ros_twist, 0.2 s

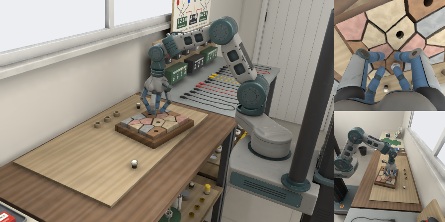R 589 -67 90, 1 0 -100, 95 30 1, 37, tips 0 -29 158, 29 0 157, 0 28 157, -29 0 157. Base. Camera -81 1128 719, 41 -81 -42, -88 -48 6

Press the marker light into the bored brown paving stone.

twist: {linear: {x: -0.001, y: 0.004, z: -0.041}, angular: {x: 0.00, y: 0.00, z: 0.00}}
gripper: {position: 0.039}
thumb: {thumb_x: 0.000, thumb_y: 0.000, thumb_z: 0.000}
index: {index_x: 0.000, index_y: 0.000, index_z: 0.000}
middle: {middle_x: 0.000, middle_y: 0.000, middle_z: 0.000}
ring: {ring_x: 0.000, ring_y: 0.000, ring_z: 0.000}
cmd_vel: {linear: {x: 0.000, y: 0.000}, angular: {z: 0.00}}
